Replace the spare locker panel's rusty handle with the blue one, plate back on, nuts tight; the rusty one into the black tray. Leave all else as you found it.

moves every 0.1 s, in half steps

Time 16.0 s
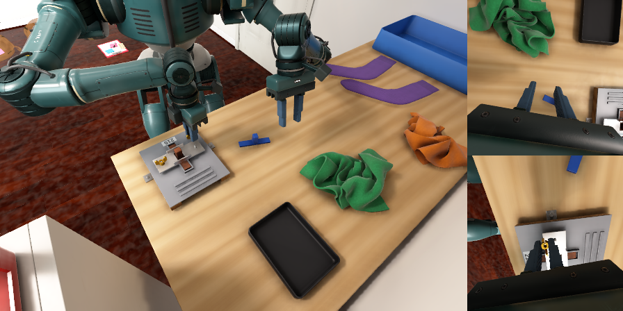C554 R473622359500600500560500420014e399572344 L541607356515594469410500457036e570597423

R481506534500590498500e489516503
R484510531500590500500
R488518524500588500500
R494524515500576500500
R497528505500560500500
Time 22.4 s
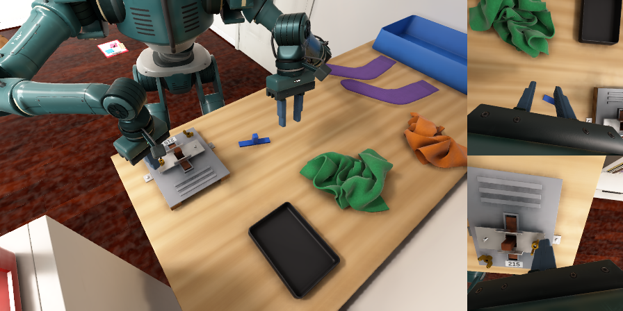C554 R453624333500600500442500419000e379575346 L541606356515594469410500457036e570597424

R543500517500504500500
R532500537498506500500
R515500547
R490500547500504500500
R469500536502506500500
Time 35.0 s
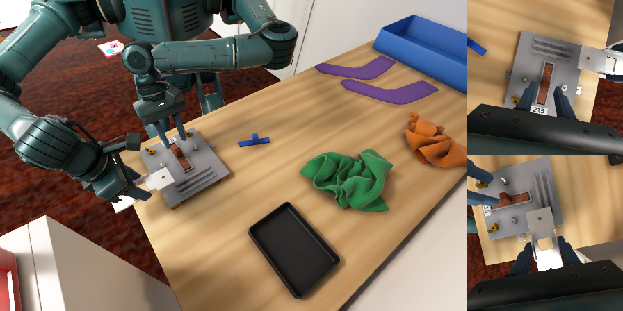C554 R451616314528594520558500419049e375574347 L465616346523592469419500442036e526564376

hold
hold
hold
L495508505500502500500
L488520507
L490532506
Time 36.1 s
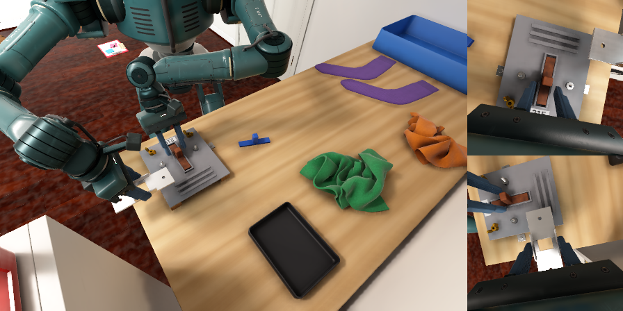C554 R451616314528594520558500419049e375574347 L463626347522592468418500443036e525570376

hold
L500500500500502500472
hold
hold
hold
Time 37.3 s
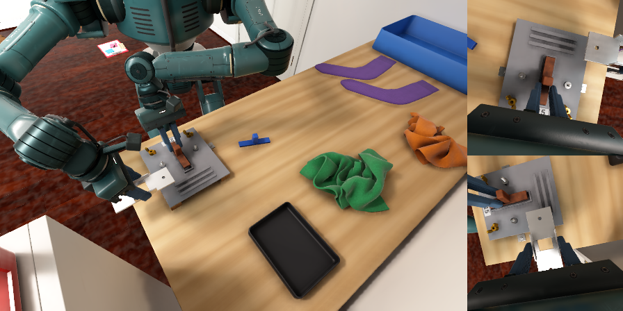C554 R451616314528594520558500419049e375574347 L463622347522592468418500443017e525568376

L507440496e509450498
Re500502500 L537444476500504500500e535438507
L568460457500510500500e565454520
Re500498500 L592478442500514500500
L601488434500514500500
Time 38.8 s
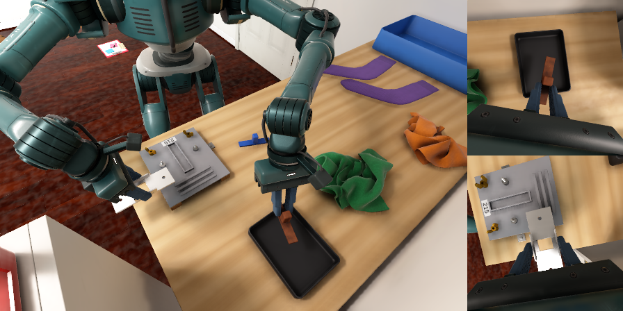C554 R451616314528594520558500419049e375573347 L533616296509592463403500476017e552563388

L565508444498510500500
L542504463498506500500
L519502480498504500500
L504500493
hold
hold
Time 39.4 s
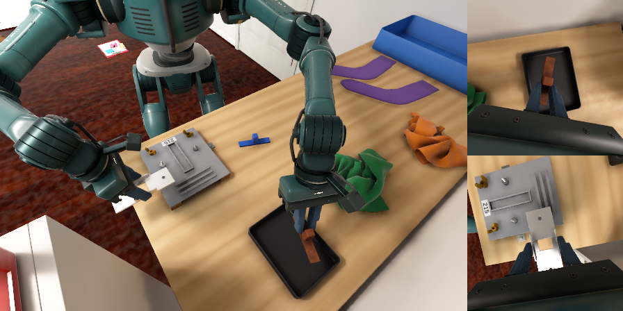C554 R451616314528594520558500419049e375573347 L541617289507592462402500481017e546564384

hold
L492510506
L485524513500502500500
L484542515
L485550513502502500500
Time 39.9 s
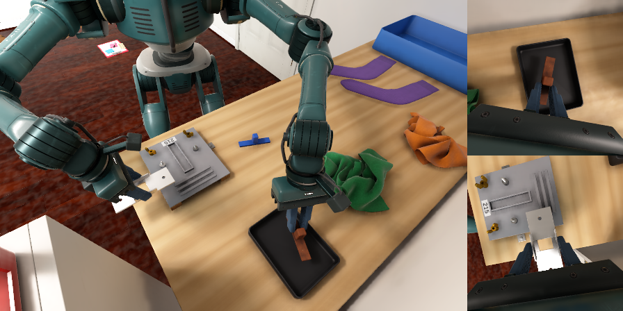C554 R451616314528594520558500419049e375573347 L538624291507592462402500482017e548567385

L490544508
L495530503
L500520500
L500514500
L500508500
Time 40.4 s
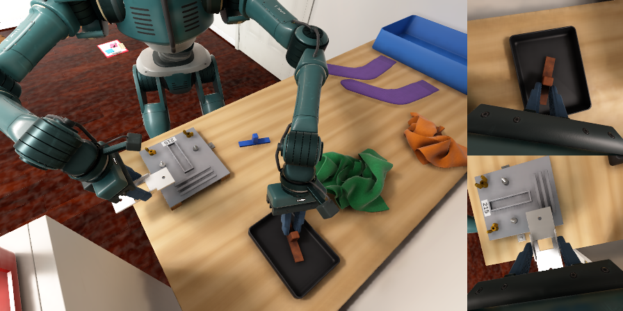C554 R451616314528594520558500419049e375573347 L537630292507592462402500482017e548571386

hold
hold
L500502500500500500511
hold
hold
hold
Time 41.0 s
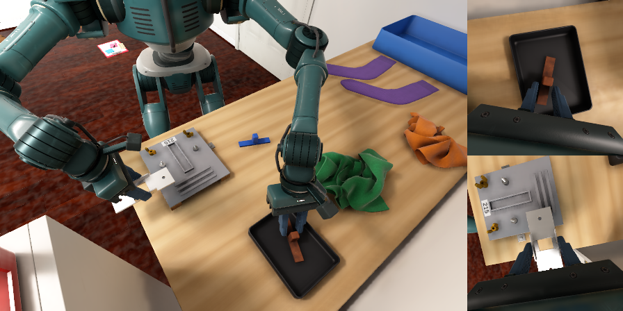C554 R451616314528594520558500419049e375573347 L538631292507592462402500482028e547571386

L500496500500500500508
L500480500
L500458500
L500434500
L499418504500500500504
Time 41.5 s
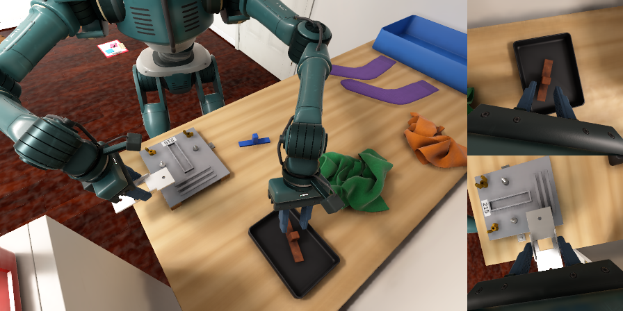C554 R451616314528594520558500419049e375573347 L537622292507592462402500482036e549567386

L495420528
L488436557502500500500
L481464586504498501500
L474488605506498501500
L474502615506498501500
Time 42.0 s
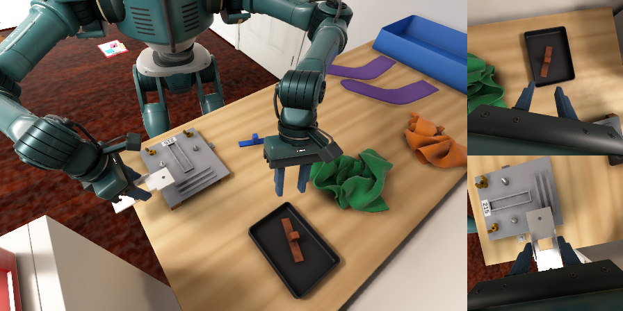C554 R451616314528594520558500419049e375574347 L533608309507593464402500481040e562560396

L474504615506498501500e554492559
L472506615506498501500e542492556
L472506615508498502500e538494555
L474516615508498502500
L475524611506498501500
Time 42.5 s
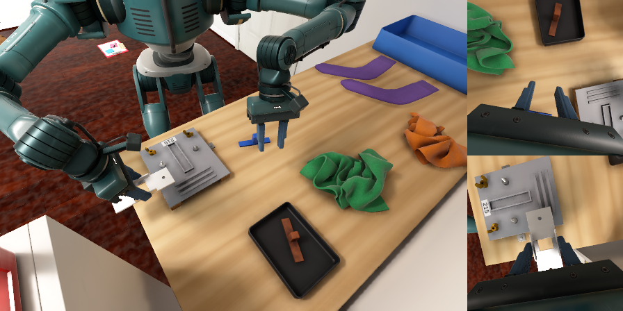C554 R451616314528594520558500419049e375574347 L526610339507594467402500479040e574559412

L474536605506498501500
L477542593508498502500
L483536570506498501500
L489526547504498501500
L494514523
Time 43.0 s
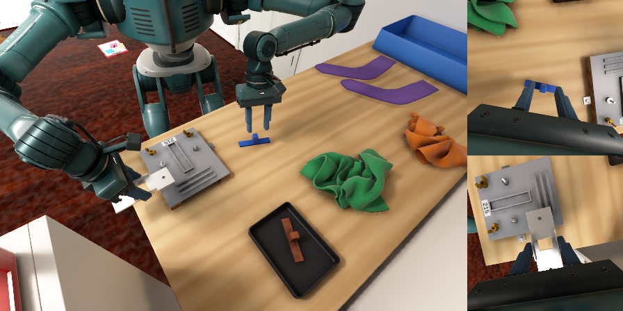C554 R451616314528594520558500419049e375574347 L521618361507595471403500477040e578563420

hold
hold
hold
hold
L500514500500502500500
L498530500500504500500
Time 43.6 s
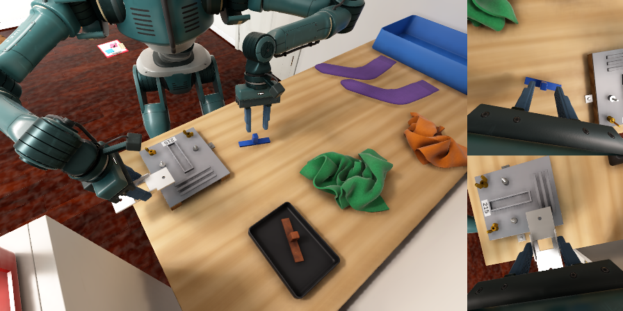C554 R451616314528594520558500419049e375574347 L521620362507596472403500478040e578564421

L500542500500504500500
L500546502
L500540500e500510500
L500532500
L498518500
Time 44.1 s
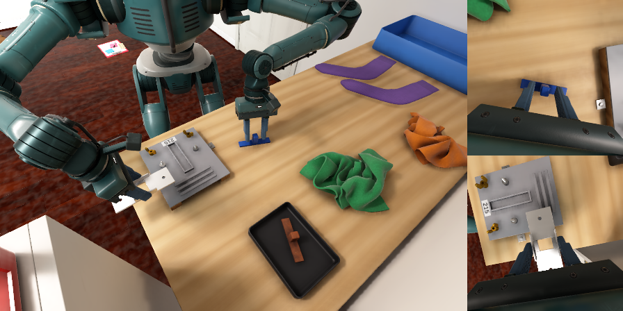C554 R451616314528594520558500419049e375574347 L521631362506596471402500480040e578567420

hold
hold
L500498500500500500468
hold
hold
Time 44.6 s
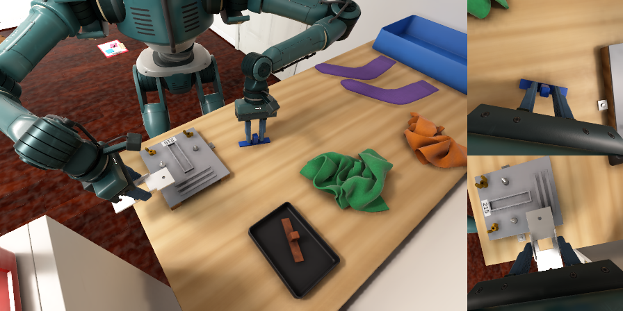C554 R451616314528594520558500419049e375574347 L521631362506596472402500480026e578568420

hold
hold
hold
hold
hold
L500482500
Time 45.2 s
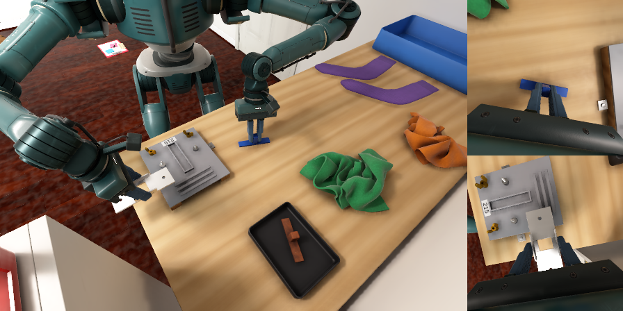C554 R451616314528594520558500419049e375574347 L521631362506596472402500479015e578568420

L500460500500504500500
L496436499496520501500
L487426495493536502500
L464442487493544504500
L439466479493548504500
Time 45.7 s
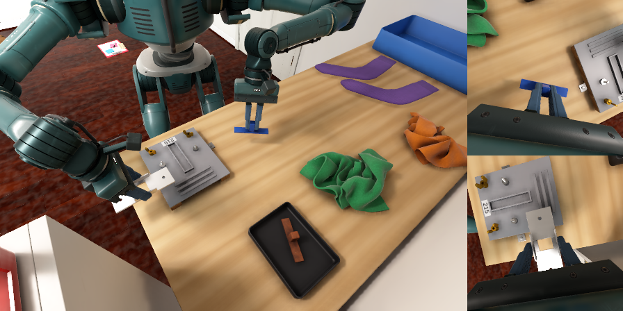C554 R451616314528594520558500419049e375574347 L515616360496594467400498507015e579562422

L420486472491548504500e479494452
L409496469491548504500
L403500468491548504500
L401502467491548504500
L403502468491548504500
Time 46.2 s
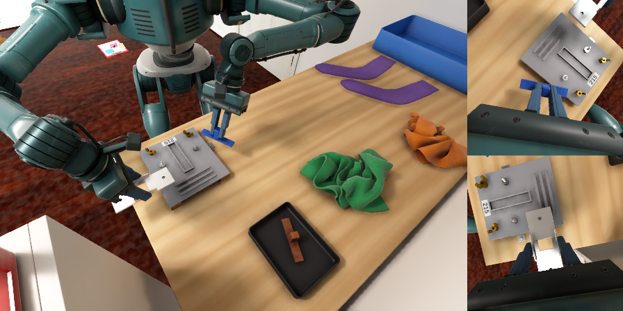C554 R451616314528594520558500419049e375574347 L490615351477591466414497551015e570563406

L405502468490548506500
L404502470490548506500e448508444
L410504472491546504500e449504448
L429512478493536502500
L452522486495524503500
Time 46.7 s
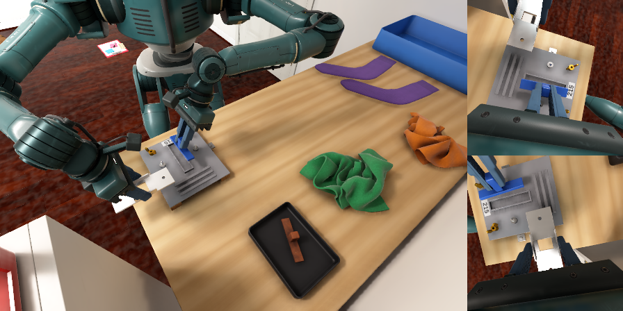C554 R451616314528594520558500419049e375574347 L467617344462588472440499580015e557566392

L475528492497512503500
L492530498
L500520500
hold
hold
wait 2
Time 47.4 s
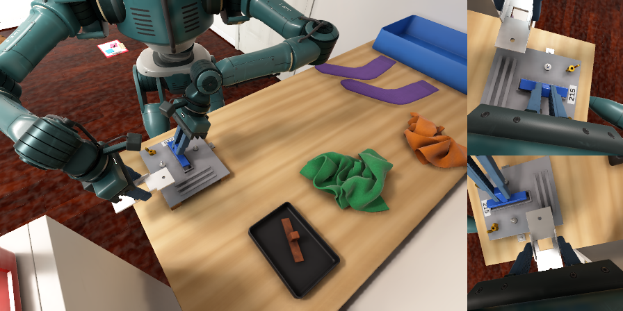C554 R451616314528594520558500419049e375574347 L465622344460587473443500582015e555570390

L502506500
L504512499
L504512501500498500500
L502508500500498498500
L501504502503500495500
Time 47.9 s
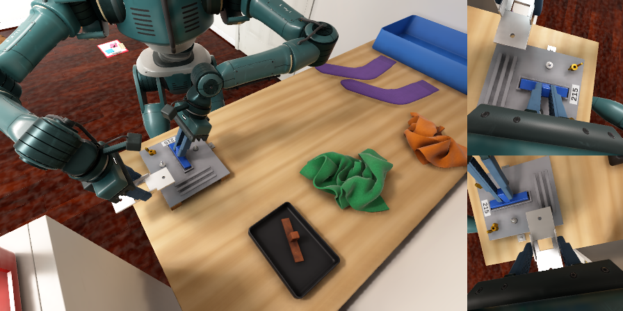C554 R451616314528594520558500419049e375574347 L466624344460588472442500582015e555571391

L503502503507500489500
L501504502512500484500
L502504500515500479500
L502506500513500481500
L502508500510500486500
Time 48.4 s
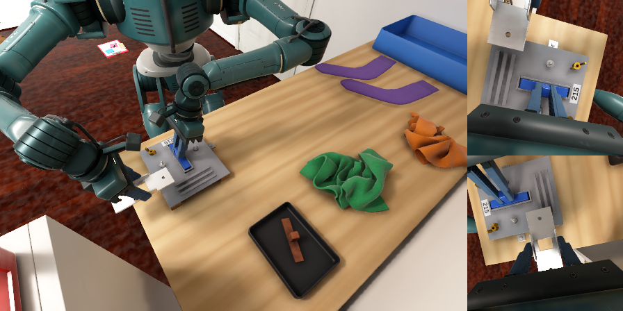C554 R451616314528594520558500419049e375574347 L465625343473595482443500582015e548567385

L502508500506500491500
L502508500
L502506500
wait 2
L500500500500500500500
hold
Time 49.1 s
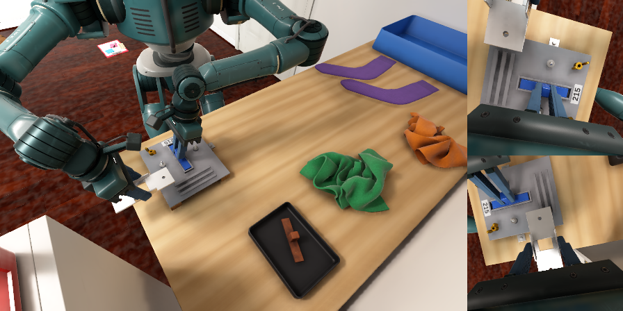C554 R451616314528594520558500419049e375574347 L465626343476596483443500582015e546567384

hold
hold
L500500500500500500513
hold
hold
hold
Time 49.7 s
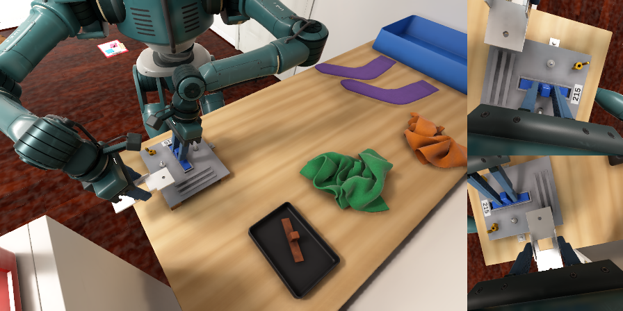C554 R451616314528594520558500419049e375574347 L465626343476596483443500582028e546567384

L500492500500500500508
L500474500
L508454502500496500534
L523442506500488500500
L546444507500476500500
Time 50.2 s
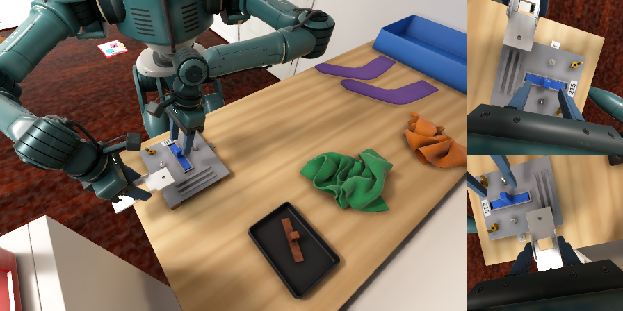C554 R451616314528594520558500419049e375574347 L469616344477595481437500578058e548562385

L572464509500462500500
L589482514498450500500
L597488516498446500500
L599488516498446500500
L599488514498446501500
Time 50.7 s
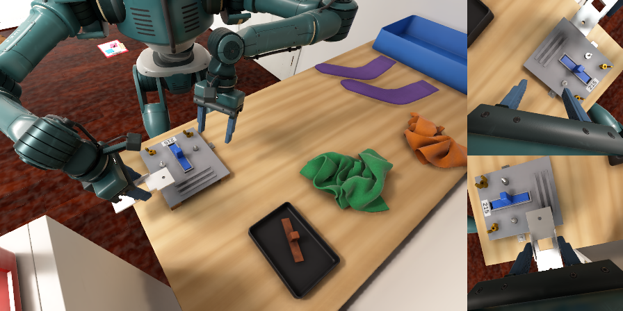C554 R451616314528594520558500419049e375574347 L494610348488595471409501541070e564559398

L599490514500446502500e550488564
L601490517500446500500
L600488519499446498500
L599488518498446500500
L599488516498448500500
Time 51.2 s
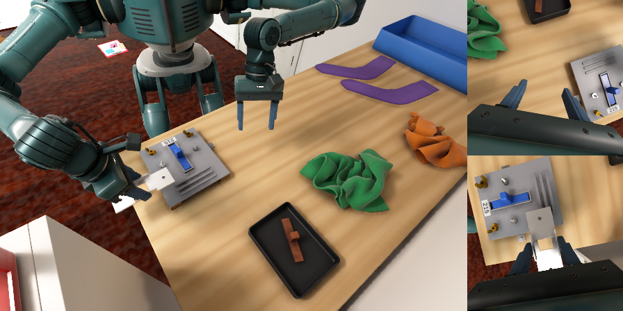C554 R451616314528594520558500419049e375574347 L521607352503594467400500490070e576557416

L597488516500448500500
L589488516500452500500
L567492512498464500500
R502500507 L543496509498478500500
R509500521 L519498505500490498500
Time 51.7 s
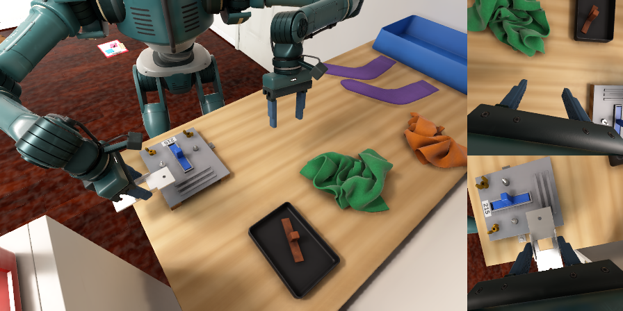C554 R452616315528594520558500419049e375574347 L539605356514594469409499458070e581557429

R519498542
R527498564 L498500500500500500500
R534498580
R537498585 L500500500
R537496585
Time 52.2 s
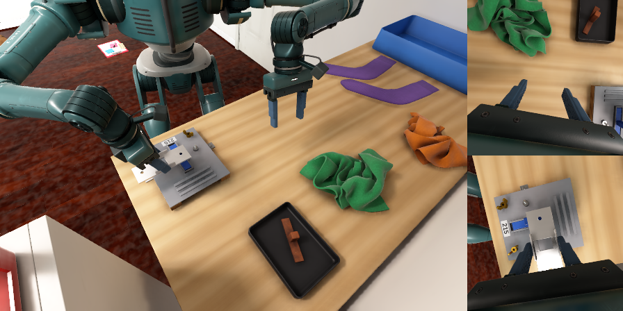C554 R460616334528594519558500419049e374575348 L539605356514594469409500458070e581557429

R535498583
R528504569
R517518541
R508530518
R505532505
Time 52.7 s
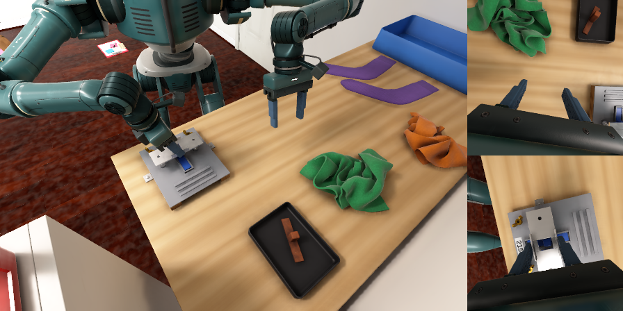C554 R465619347528594520558500419049e376578348 L539605356514594469409500458070e581557429

R502528500
R498524500
R498516500
R500508500
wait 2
R500500500
